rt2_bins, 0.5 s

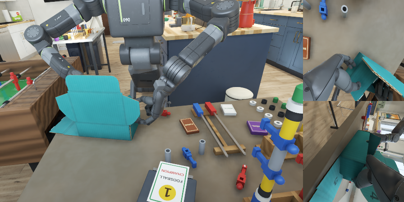R 489 -159 41, 86 -5 -51, 6 100 1, 0, tips 12 44 120, 24 56 124, 4 55 123, -10 43 56, -22 41 51. L 489 59 86, -24 -90 -36, -26 -30 92, 51, tips 15 -14 124, 24 -80 125, 6 -80 125, -10 -40 66, -22 -39 60. Base. Camera 1056 201 450, -87 -12 -48, -11 99 -5

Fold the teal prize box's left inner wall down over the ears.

0 128 128 128 128 128 128 255 128 128 128 128 128 128 128 128 128 128 128 128 128 128 128 129 120 123 191 99 140 124 128 127 128 128 128 128 128 128 128 128 128 128 128 128 128 128 128 128
